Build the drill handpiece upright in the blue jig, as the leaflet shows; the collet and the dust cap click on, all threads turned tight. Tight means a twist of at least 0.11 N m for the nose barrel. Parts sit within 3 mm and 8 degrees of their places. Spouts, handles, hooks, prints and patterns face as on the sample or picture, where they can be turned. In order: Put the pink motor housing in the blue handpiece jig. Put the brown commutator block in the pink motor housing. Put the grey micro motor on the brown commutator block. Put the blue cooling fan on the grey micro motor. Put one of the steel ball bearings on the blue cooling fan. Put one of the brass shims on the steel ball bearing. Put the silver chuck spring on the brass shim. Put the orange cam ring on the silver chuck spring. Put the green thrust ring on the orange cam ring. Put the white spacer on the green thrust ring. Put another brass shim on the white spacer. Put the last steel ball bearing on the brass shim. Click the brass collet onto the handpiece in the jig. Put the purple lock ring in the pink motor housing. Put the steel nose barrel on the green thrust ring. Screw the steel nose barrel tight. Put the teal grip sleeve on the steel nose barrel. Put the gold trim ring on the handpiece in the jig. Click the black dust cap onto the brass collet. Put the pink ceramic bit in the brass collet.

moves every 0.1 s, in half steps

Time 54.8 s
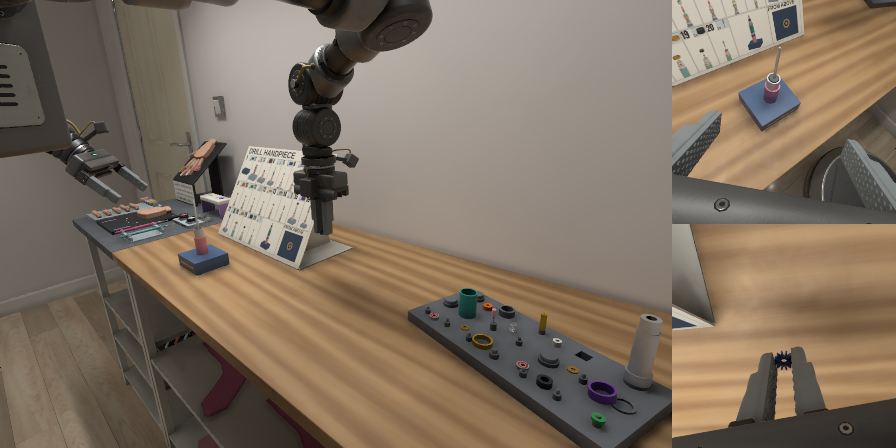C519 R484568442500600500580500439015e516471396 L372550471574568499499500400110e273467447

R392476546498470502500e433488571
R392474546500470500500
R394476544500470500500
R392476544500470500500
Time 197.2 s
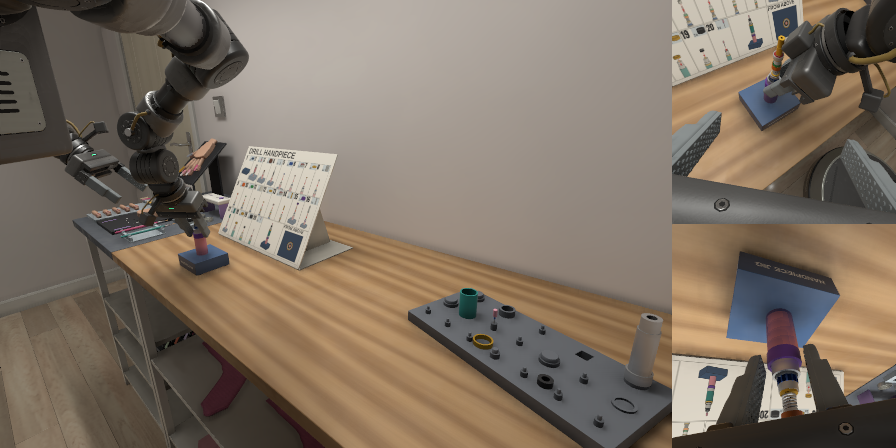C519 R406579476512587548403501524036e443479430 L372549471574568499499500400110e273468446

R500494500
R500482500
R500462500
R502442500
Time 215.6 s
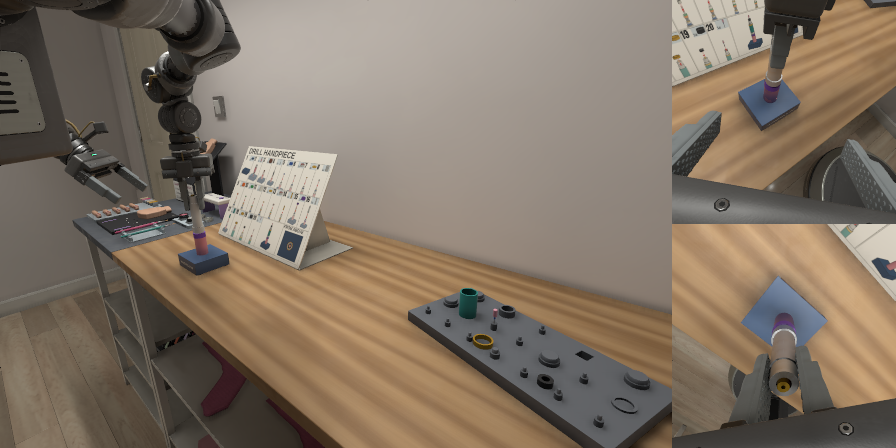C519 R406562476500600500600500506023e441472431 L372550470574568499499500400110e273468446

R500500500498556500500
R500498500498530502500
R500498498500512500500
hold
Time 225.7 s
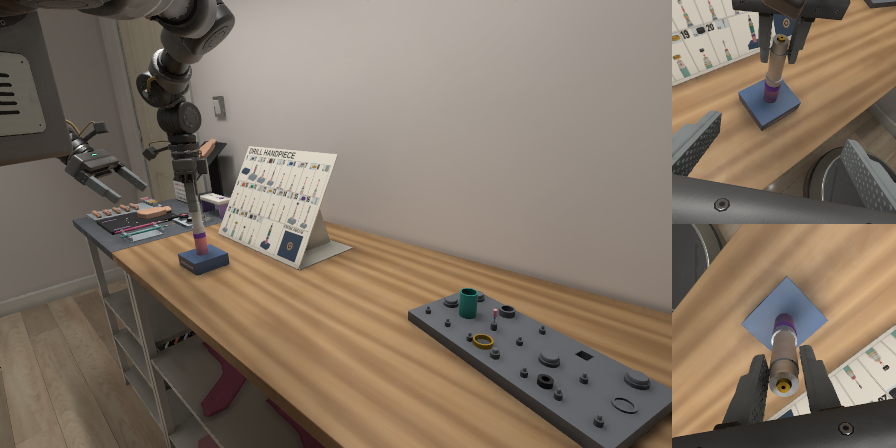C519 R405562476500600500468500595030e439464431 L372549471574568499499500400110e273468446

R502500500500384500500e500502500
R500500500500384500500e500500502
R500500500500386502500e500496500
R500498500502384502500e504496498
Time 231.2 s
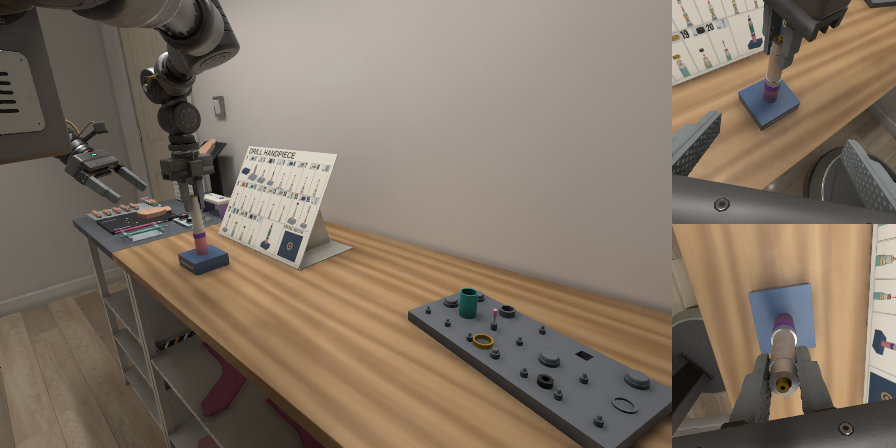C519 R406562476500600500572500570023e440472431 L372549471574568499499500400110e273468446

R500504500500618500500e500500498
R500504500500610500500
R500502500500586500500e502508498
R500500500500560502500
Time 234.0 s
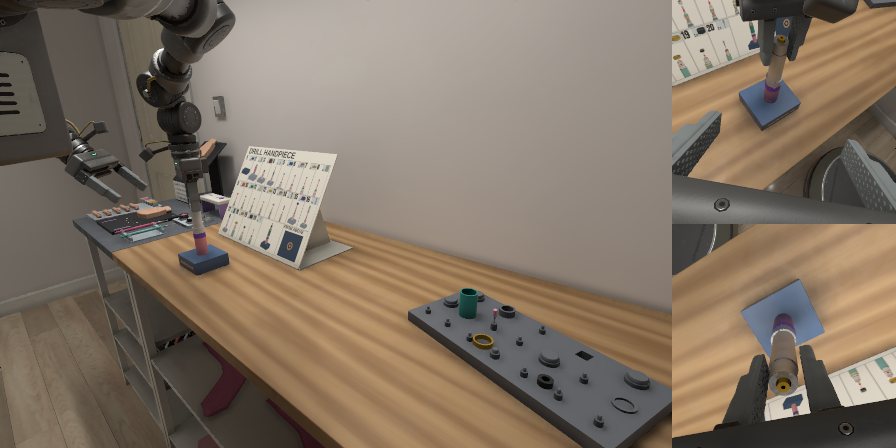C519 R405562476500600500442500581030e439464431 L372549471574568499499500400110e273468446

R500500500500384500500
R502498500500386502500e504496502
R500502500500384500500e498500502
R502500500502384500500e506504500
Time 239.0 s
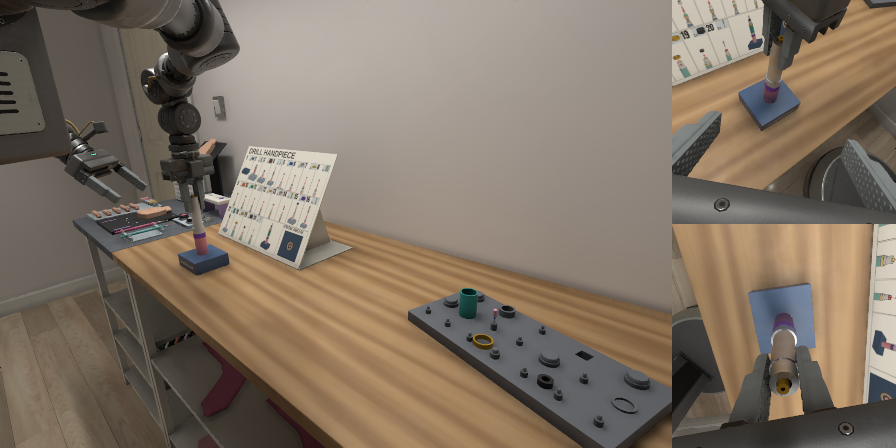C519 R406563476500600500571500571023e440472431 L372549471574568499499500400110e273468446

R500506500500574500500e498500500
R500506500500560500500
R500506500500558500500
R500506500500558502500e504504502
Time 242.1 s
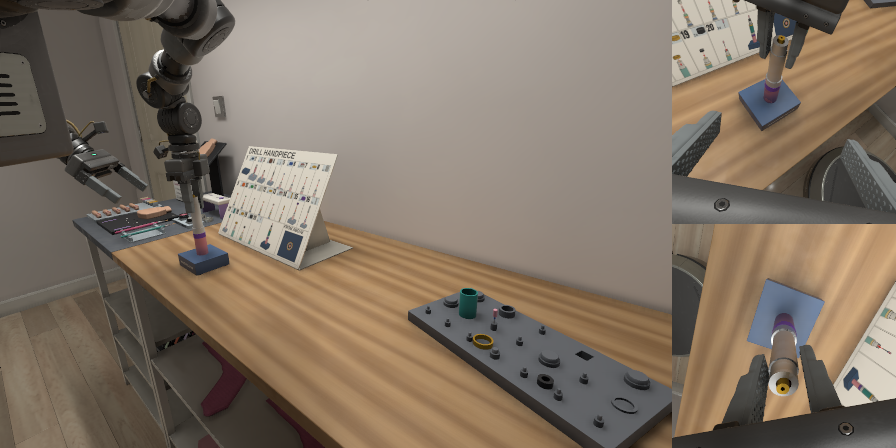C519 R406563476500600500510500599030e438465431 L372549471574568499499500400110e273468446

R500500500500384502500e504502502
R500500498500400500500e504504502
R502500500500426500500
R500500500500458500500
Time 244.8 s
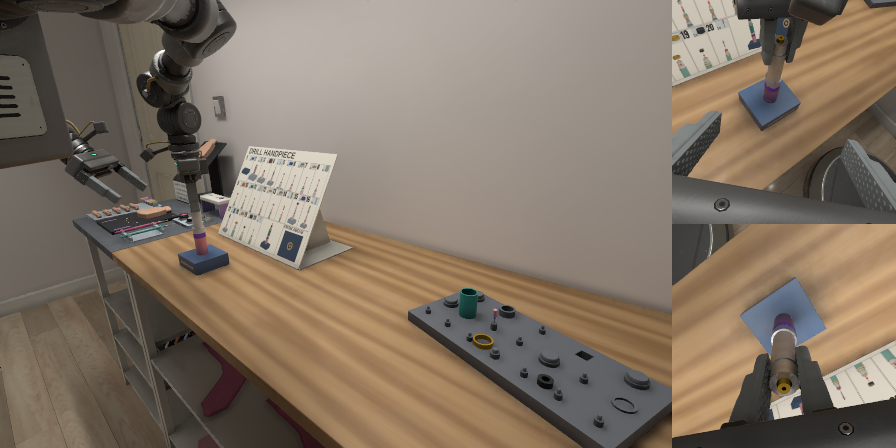C519 R405562476500600500458500591023e439466431 L372549471574568499499500400110e273468446

R500508500500524500500
R500508500500534500500
R502508500500534500500
R500508500500536500500
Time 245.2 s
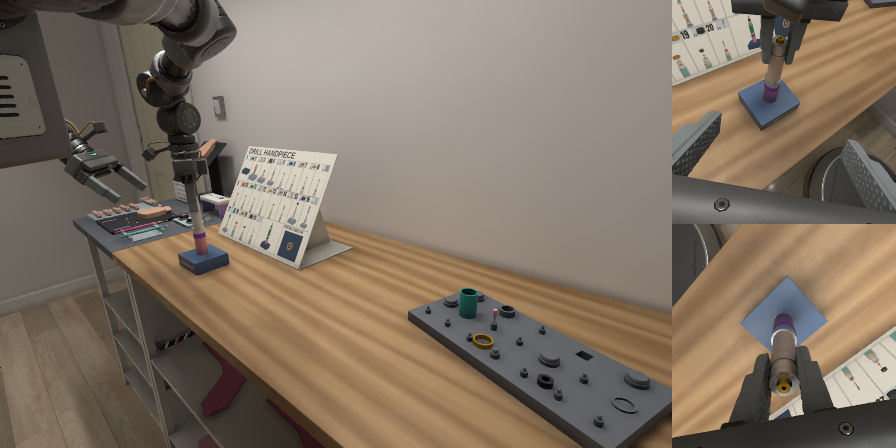C519 R405562476500600500477500597023e439468431 L372549470574568499499500400110e273468446

R500508500500534500500
R500508500500524500500
hold
hold
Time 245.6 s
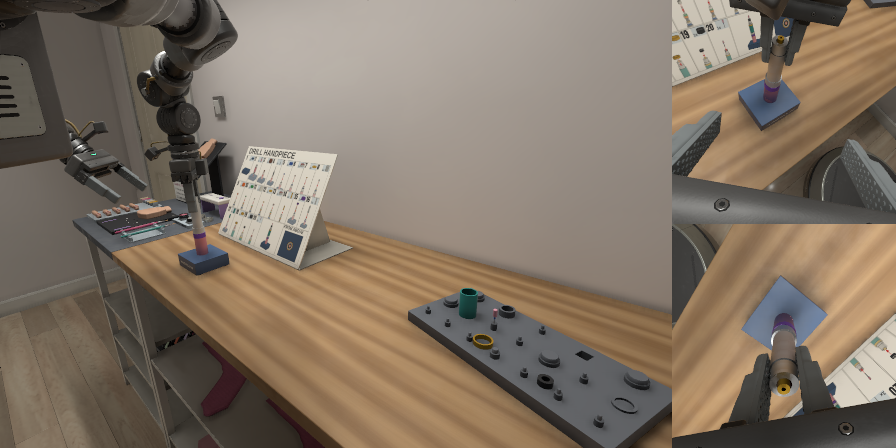C519 R405563476501600500490500599023e439469431 L372549470574568499499500400110e273468446

R500504500
R500502502
hold
R500500500500504500510
R500500500500504500507
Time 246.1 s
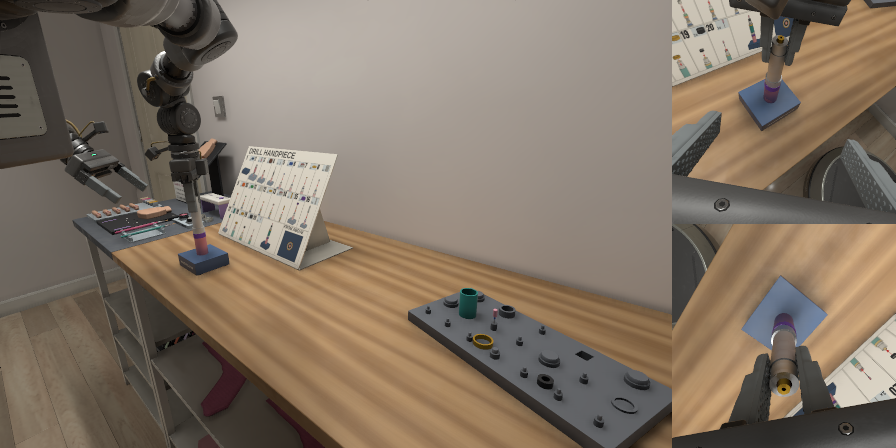C519 R405563476501600500490500599023e439469431 L372549471574568499499500400110e273468446

hold
hold
R500498500
R500488500
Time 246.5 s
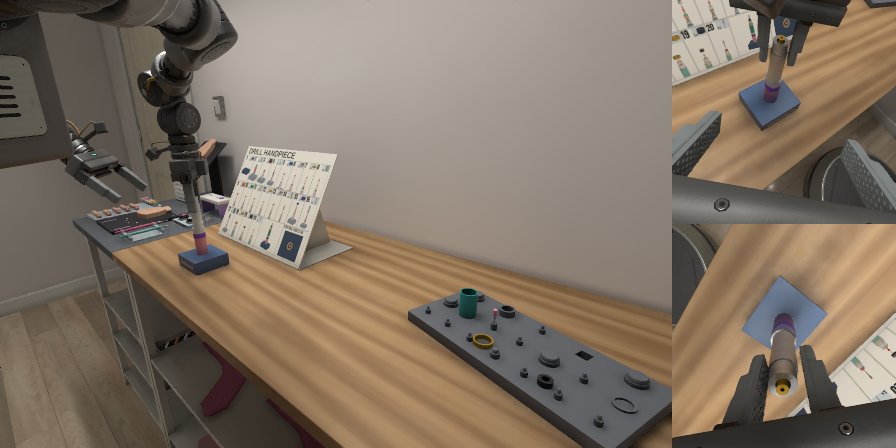C519 R405563476501600500491500600030e439469431 L372549471574568499499500400110e273468446

R500474500
R500454500
R504440498
R512438494500502500500
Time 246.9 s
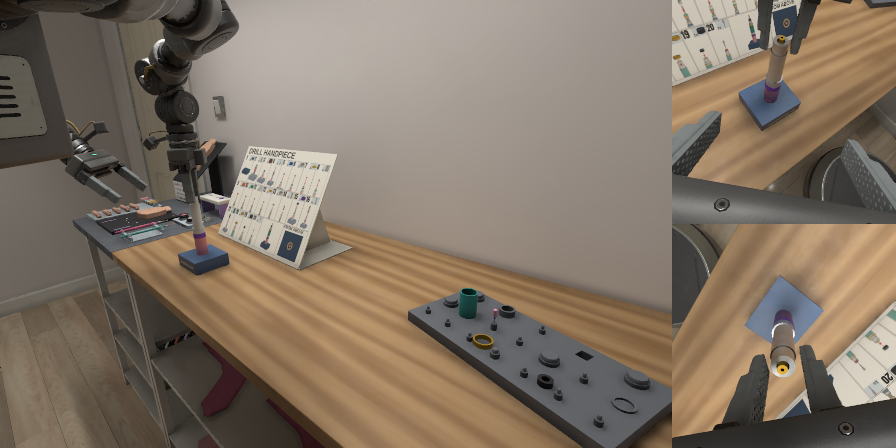C519 R406555476501600500491500600030e441463431 L372549471574568499499500400110e273468446

R525450485500508500500e538460497
R549472472500514500500e570470495
R573492463500522500500e594486492
R594512452500526500500e617502484
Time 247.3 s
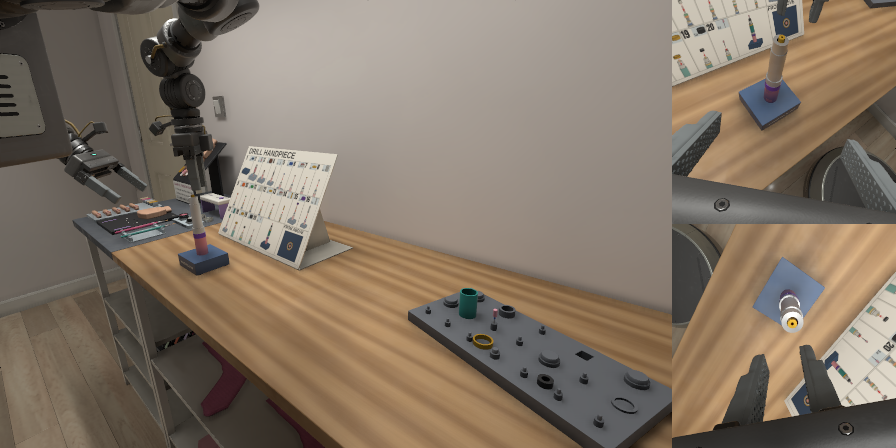C519 R414548471501600500500500600030e453458430 L371550471574568499499500400110e273468446

R600520448500528502500e617510478
R604526444498530500500e619512471
R602526444498530500507
R600524444498530500500
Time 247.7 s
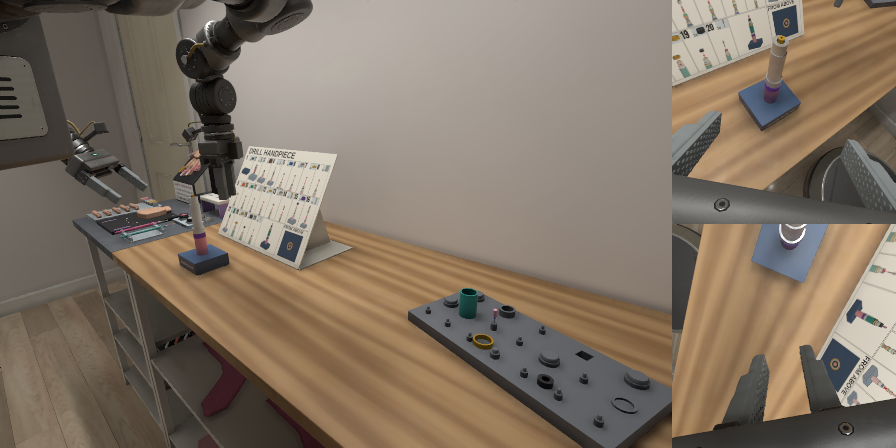C519 R434553461500600500520500598030e476460424 L372550471574568499499500400110e273468446

R602524444500530500500
R602524446500530500500
R602524446500530500500
R602524446498530500500e586510441
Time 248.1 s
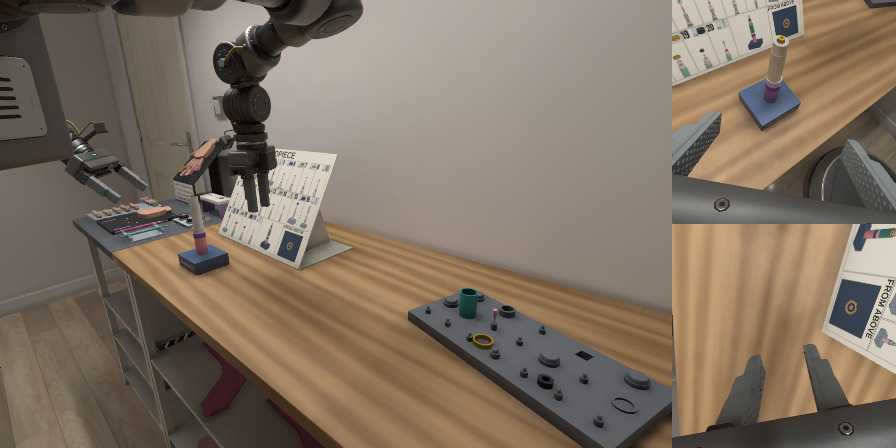C519 R454557450500600500540500592037e496464414 L372549471574568499499500400110e273468446

R600524446500530500500
R602524446500530500500
R602524444500530500500
R602524446498530500500
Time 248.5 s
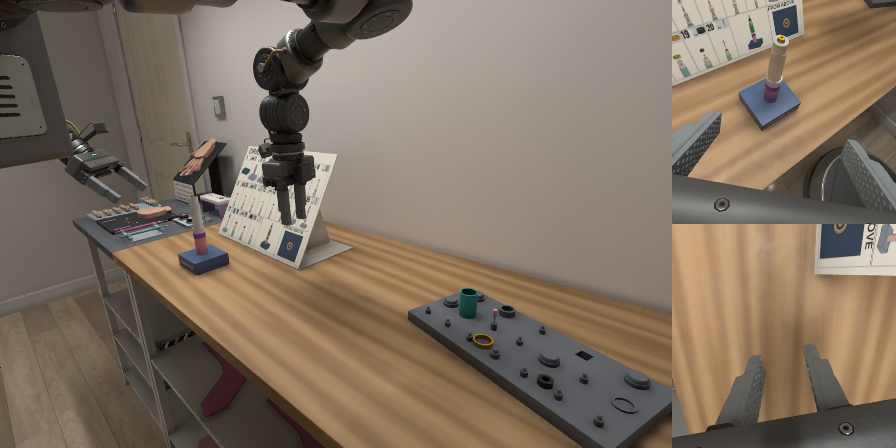C519 R474562439500600500558500582037e513467400 L372549471574568499499500400110e273468446

R602524446500528500500e565510422
R602524446500528500500e559508420
R600524446500530500500e553510420
R600526446500530500500e547512420
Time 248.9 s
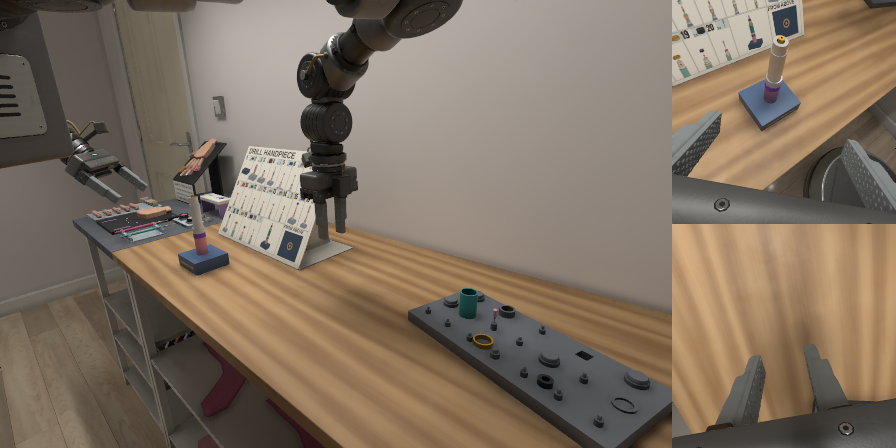C519 R494567428500600500573500568037e524469384 L372550471574568499499500400110e273468446

R602526444500530498500
R604524444500530498500
R602524446500530500500
R602524446500530500500
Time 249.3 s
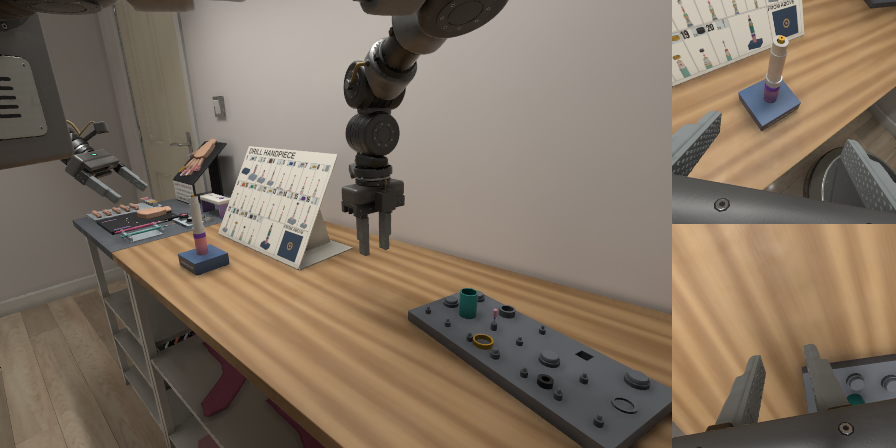C519 R514572417500600500585500552037e532471368 L372549471574568499499500400110e273468446

R600524446500530500500
R600522446500530500500
R600522448500530500500e512504448
R596522450500528498500e509502462
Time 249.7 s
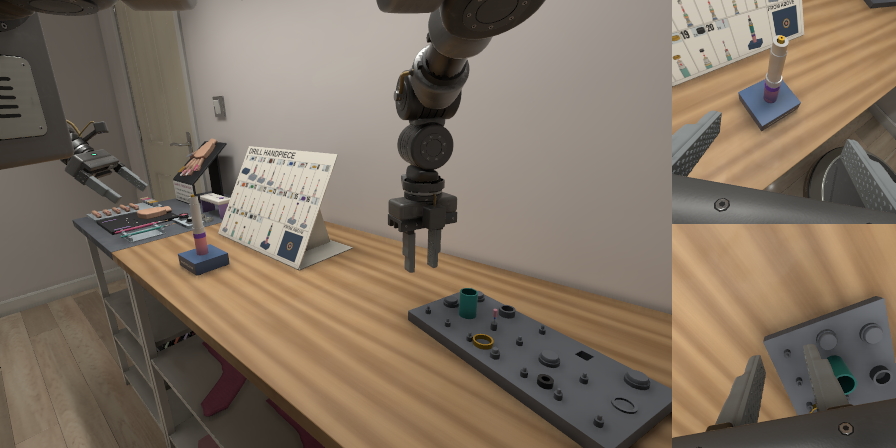C519 R534577406499600500594501533037e535473356 L372549471574568499499500400110e273468446

R586520455500524498500
R565516464500520500500
R547512474500514500500
R531506483500508498500
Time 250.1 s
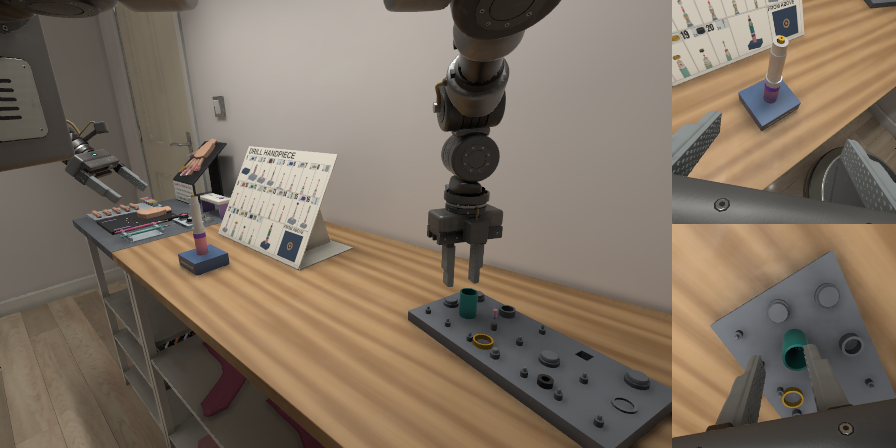C519 R548580399500600500598501519037e536474351 L372549471574568499499500400110e273468446

R518504491500504498500
hold
R502500500500502500500
hold
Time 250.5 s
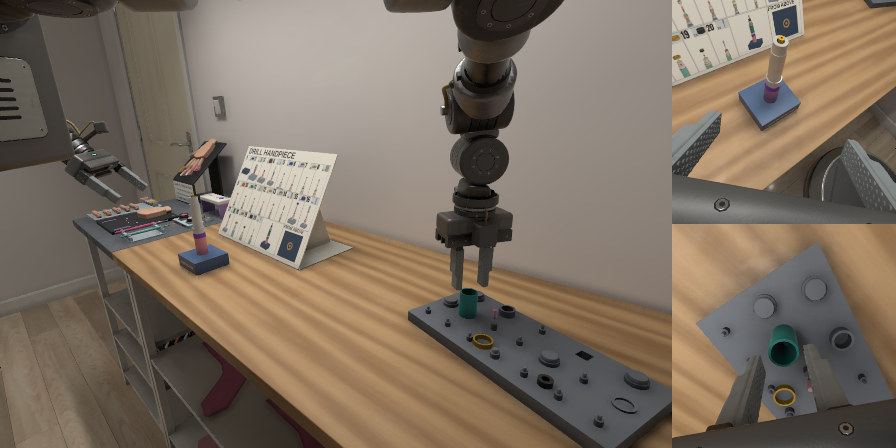C519 R551581397500600500598500517037e536474350 L372549471574568499499500400110e273468446

hold
hold
R498510500
R498522500
R500534500
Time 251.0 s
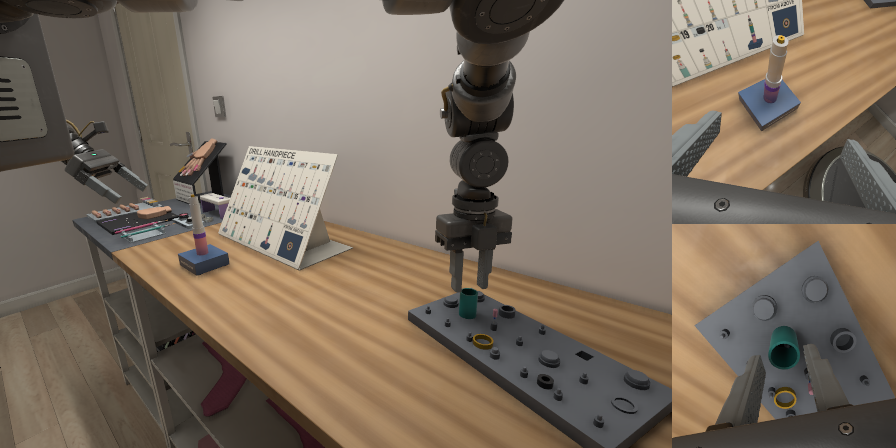C519 R550583397500600500599500517037e536475351 L372549471574568499499500400110e273468446

R500538500
R500530500
R500520500
hold
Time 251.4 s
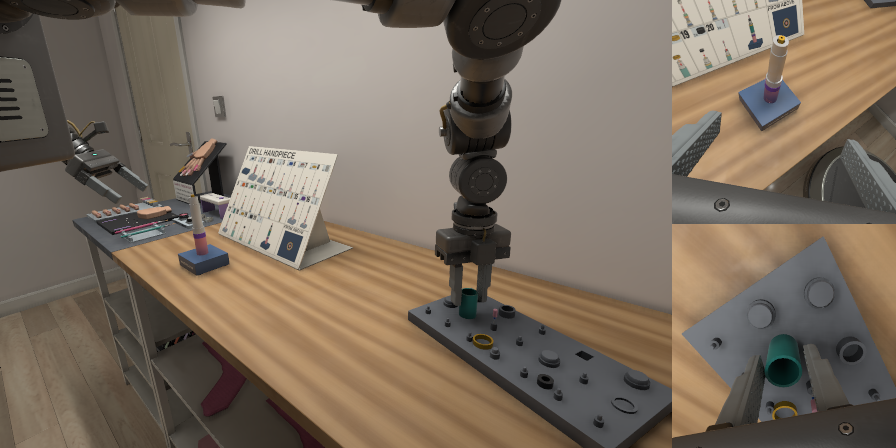C519 R551589398500600500599500517037e535478354 L372549471574568499499500400110e273468446

hold
hold
R500500500500500500463
hold
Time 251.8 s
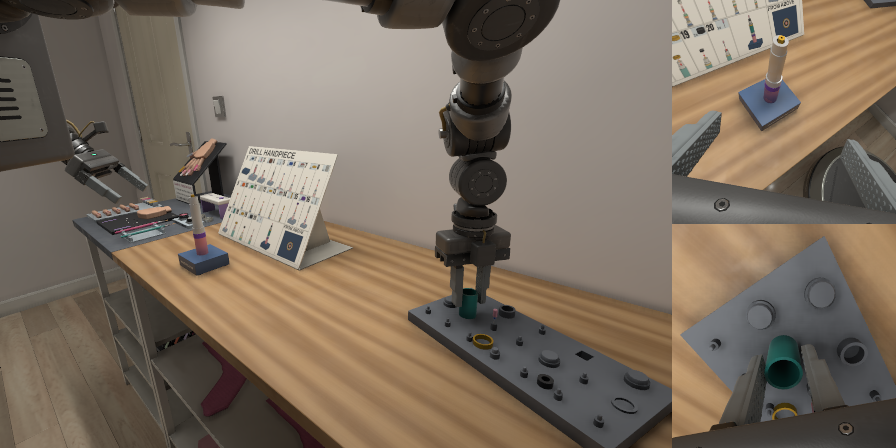C519 R551589398500600500599500517029e535478354 L372549471574568499499500400110e273468446

hold
hold
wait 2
R500488500
R498478500
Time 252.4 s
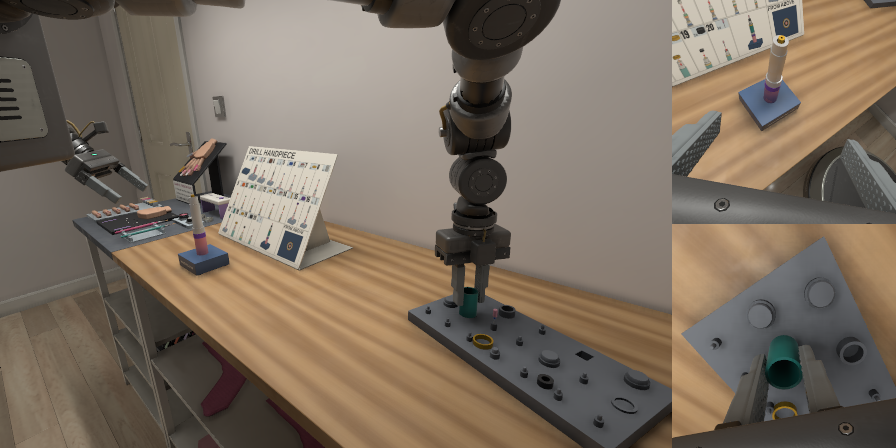C519 R551588398500600500599500517028e535478354 L372549471574568499499500400110e273468446

R492466504
R478462509
R453460526
R426466539e497484518
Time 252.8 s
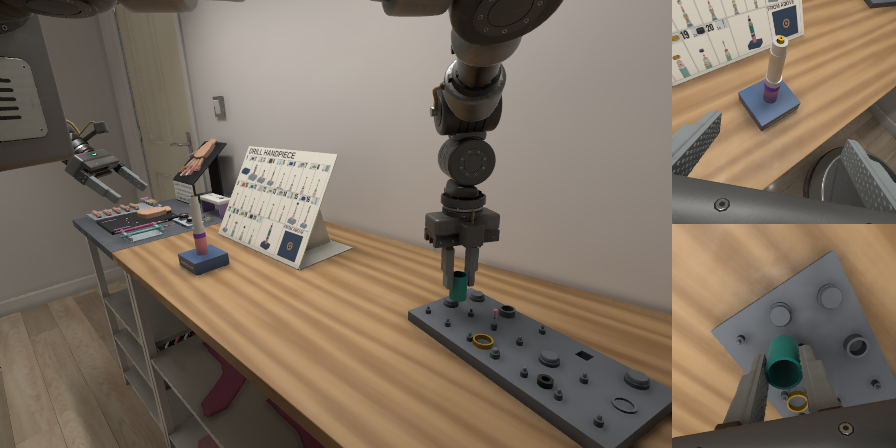C519 R544581401500600500599500517028e536475352 L372549470574568499499500400110e273468446

R408468551500500500500e495486534
R402470552e492490544
R398472552e488490552
R398472552500502500500
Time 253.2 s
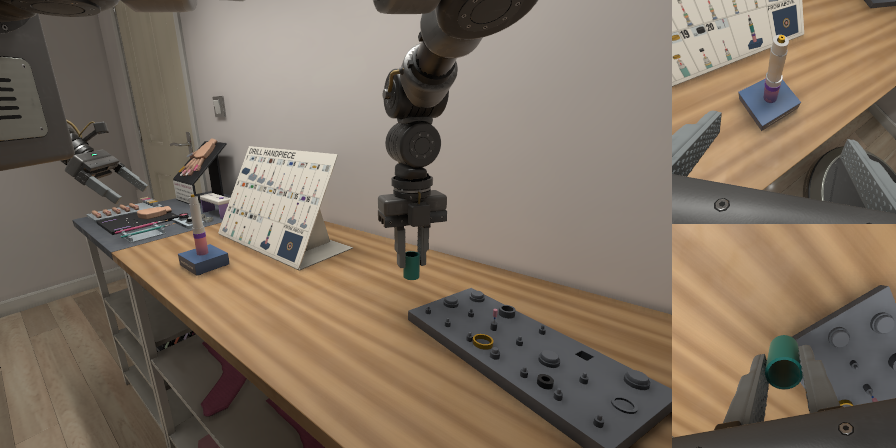C519 R525575411501600500599499517028e534473359 L372549471574568499499500400110e273468446

R400472552
R400474552
R400472554
R398472556500502502500
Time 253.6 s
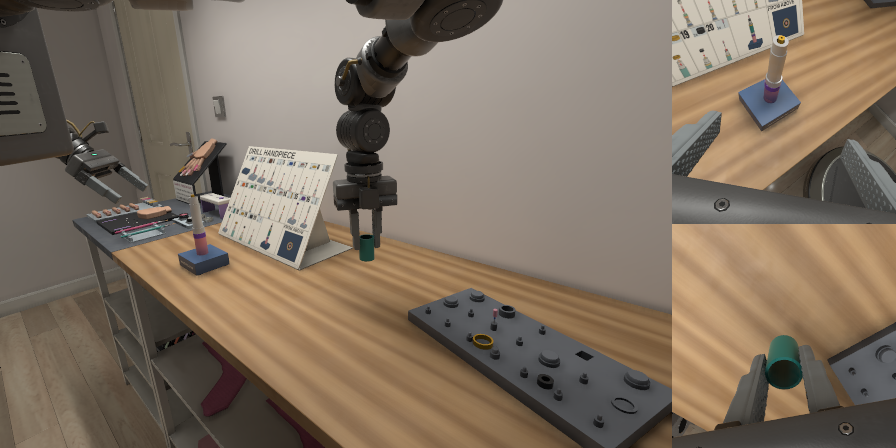C519 R506569422501600500599499516028e530472372 L372549471574568499499500400110e273468446

R398472554e461486581
R398470552
R400470552
R400472552
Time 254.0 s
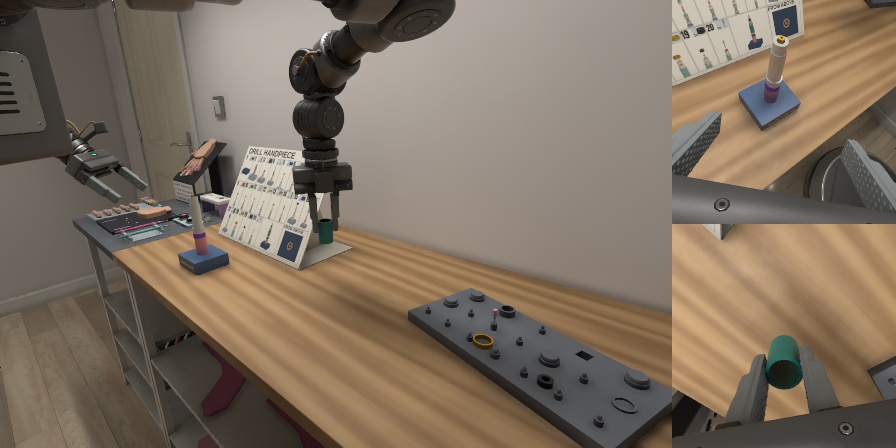C519 R488564431500600500599500515028e522469388 L372549471574568499499500400110e273468446

R400472552
R400472552e433482579 Le498500500
R398472554500502500500e423462581
R398472554e417462577
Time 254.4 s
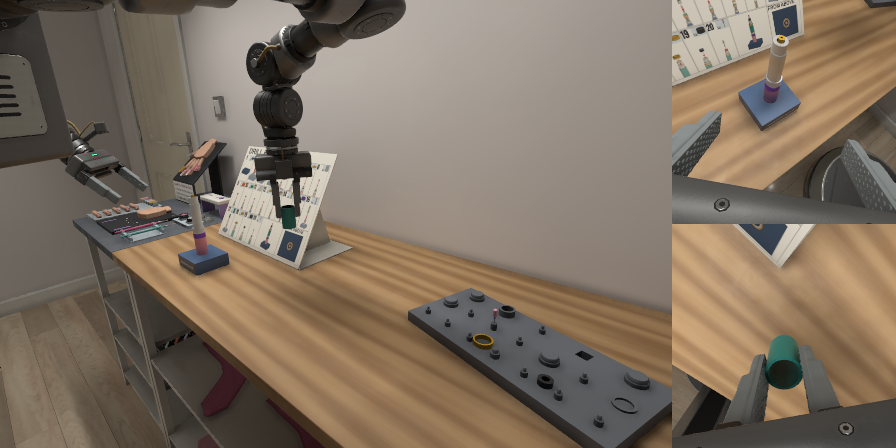C519 R466558443500600500599500514028e509466404 L372550471574568499499500400110e273468446

R400470554e419474567
R400472552e416482561
R400472552e410466557
R400472552502502500500e404468552
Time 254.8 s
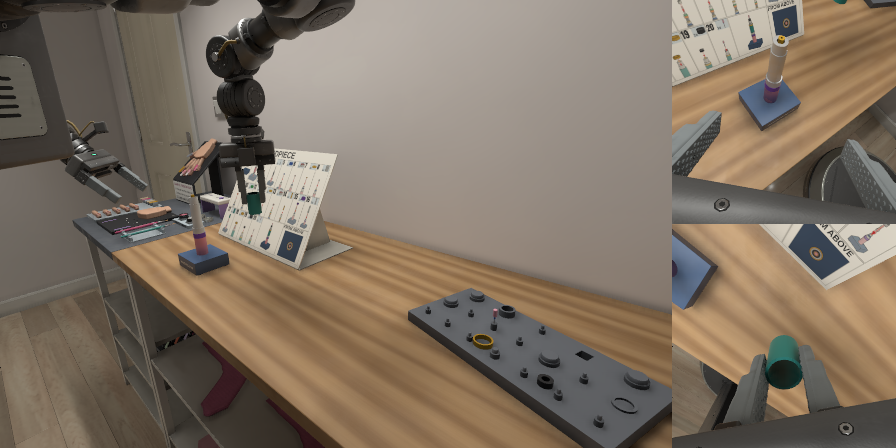C519 R446553454500600500599500514028e491460417 L372549471574568499499500400110e273468446

R400470552e400474546
R400472552
R400472552
R400472552500500502500
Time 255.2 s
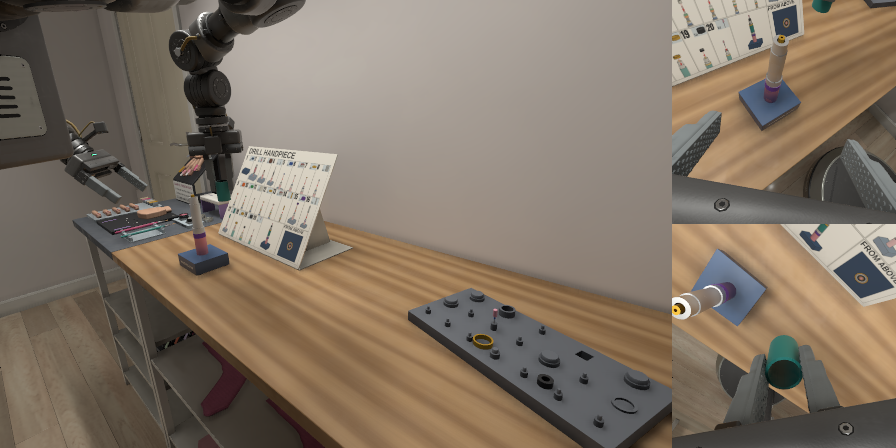C519 R426547465500600500599500513028e471456426 L372549471574568499499500400110e273468446

R402472552
R408472549500502500500
R422478541
R441484530
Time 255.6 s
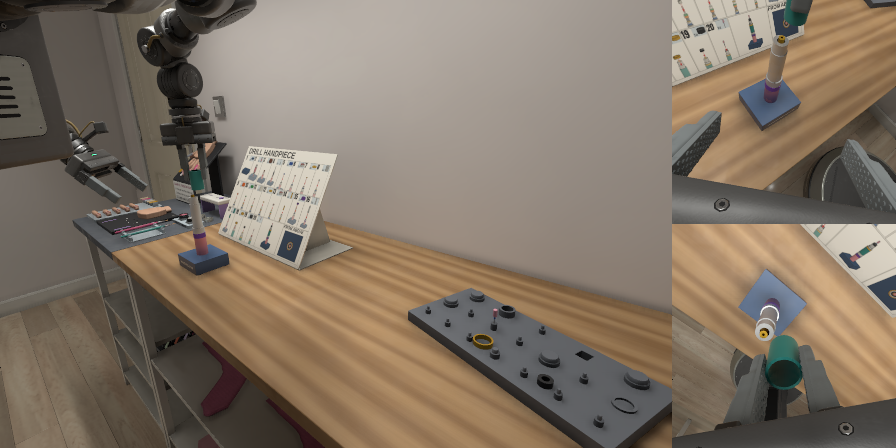C519 R409542474500600500599500512028e450455430 L372549471574568499499500400110e273468446

R465490519
R482494509e474490499
R494498504e488494500
Re494496500
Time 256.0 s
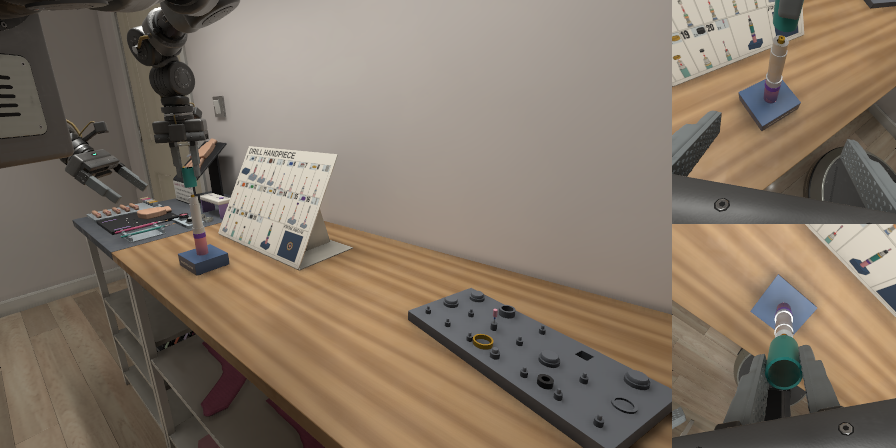C519 R406541476500600500599500512028e442455430 L372549471574568499499500400110e273468446

hold
hold
hold
hold
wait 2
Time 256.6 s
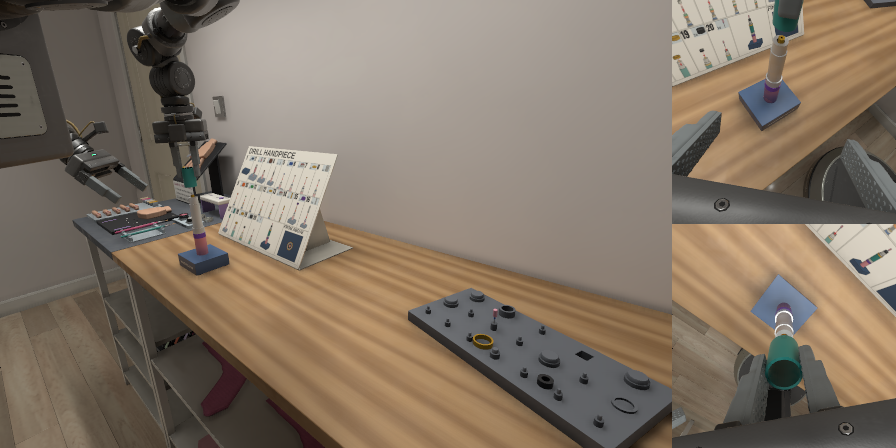C519 R406541476500600500599500512028e442455430 L372549471574568499499500400110e273468446

R500510500
R500522502500502500500
R502530502
R502534500
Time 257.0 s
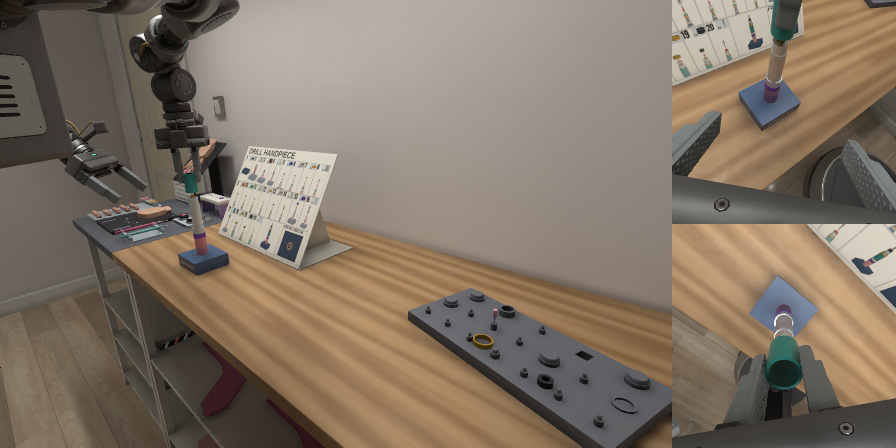C519 R406546476500600500599500511028e442457430 L372549471574568499499500400110e273468446

R500538500
R500540500
R500540498
R500542498
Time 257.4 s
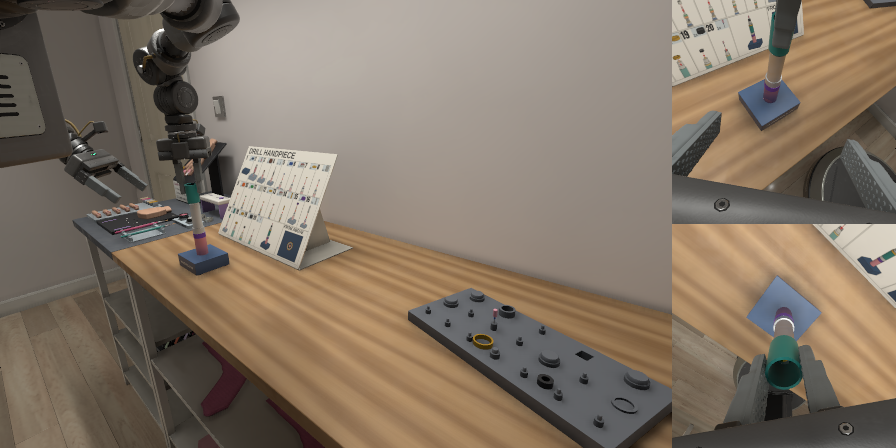C519 R406552476500600500599500511028e441462431 L372549470574568499499500400110e273468446

R500546500
R500548502
R502548500
R502546498
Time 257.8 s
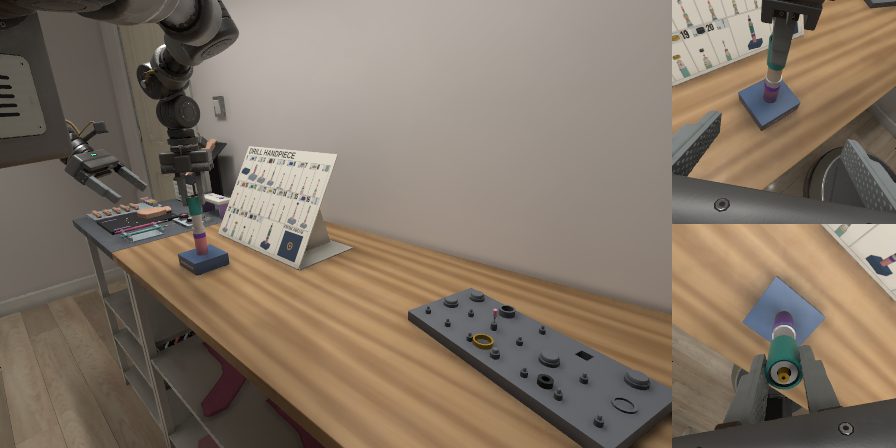C519 R406560476500600500599500511028e440467431 L372549470574568499499500400110e273468446

R500544500
R500542500
R500538500
R500532500
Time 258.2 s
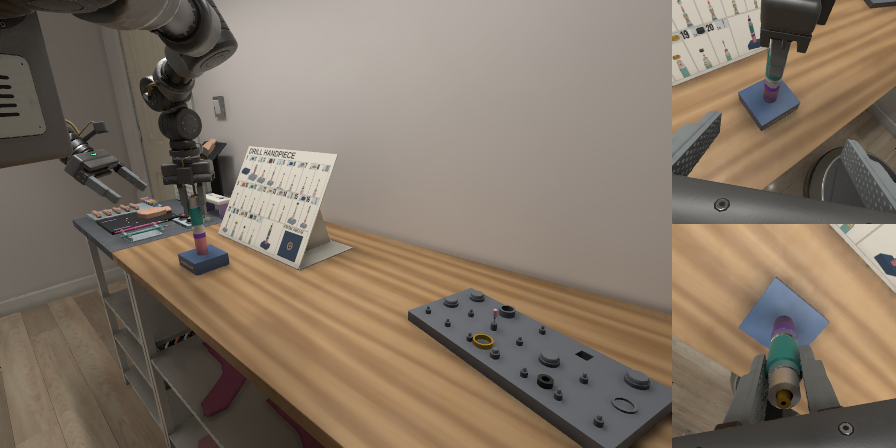C519 R406566476500600500599500511028e439472431 L372549470574568499499500400110e273468446

R500526500
R500522500
R502518500
hold
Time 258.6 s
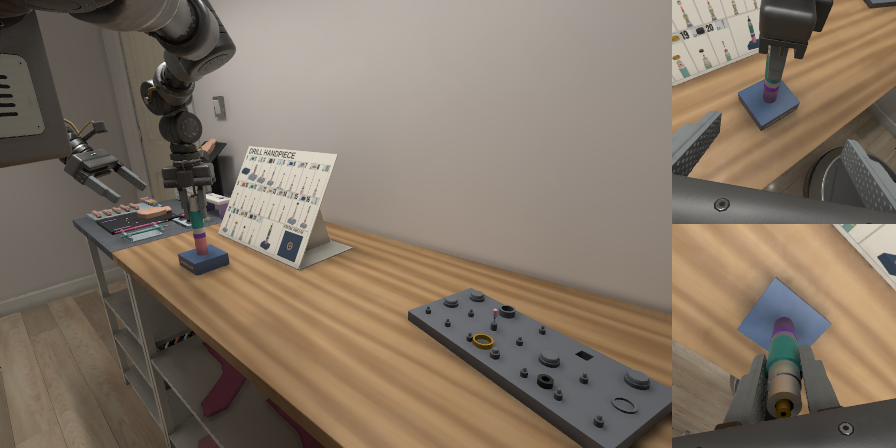C519 R406568476500600500599500511028e438474431 L372549470574568499499500400110e273468446

hold
hold
R500508500
R500502500
R500500500
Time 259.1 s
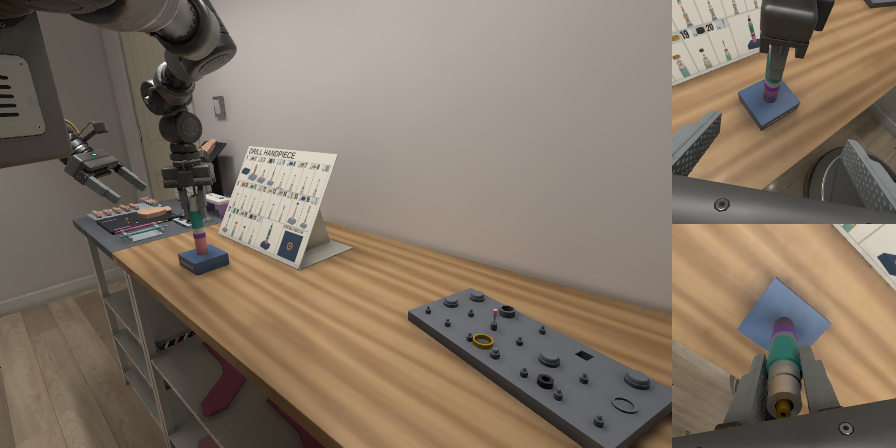C519 R406568476500600500599500511028e439474431 L372549470574568499499500400110e273468446

R500500500500500500510
R500500500500500500507
hold
hold
